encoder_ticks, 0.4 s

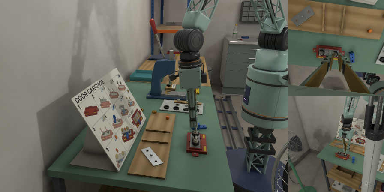R joints -50 44 107 10 35 43, 472 574 887, -13 0 -99, -2 -100 0, 19. Torso joints 146. Base. Camera 505 1465 1338, 19 -91 -36, -98 -20 -1
1481,2547,3263,2160,2441,2535,19,146,0,0,2048

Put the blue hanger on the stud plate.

1489,2512,3330,2130,2385,2828,54,145,0,0,2048
